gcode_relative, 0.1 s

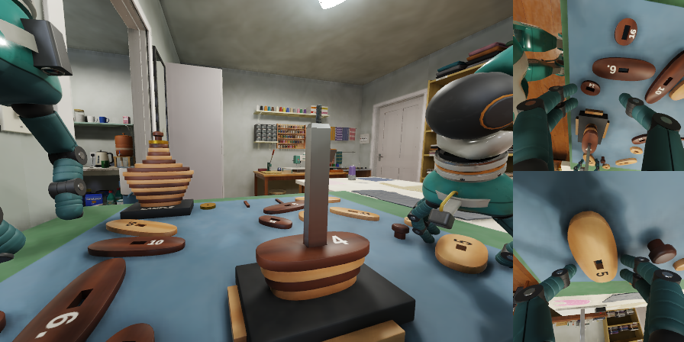R 469 -345 891, 30 -43 -85, 88 47 8, 63, tips 0 -41 145, 12 39 147, -12 39 146. L 316 164 992, 2 -15 -99, 94 34 -3, 60, tips 0 39 145, 12 -38 147, -12 -38 147. Base. Head 0 5. Camera 195 0 1036, 100 0 -9, 0 -100 0

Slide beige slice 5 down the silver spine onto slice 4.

T1 G91 G1 X0.0 Y0.0 Z0.0 A0.0 B0.0 C0.0 S42.4
T1 M100 (thumb) 0.0 4.0 0.0
T1 M100 (index) 0.0 -4.0 0.0
T1 M100 (middle) 0.0 -4.0 0.0
T2 G91 G1 X0.0 Y0.0 Z0.0 A0.0 B0.0 C0.0 S60.2
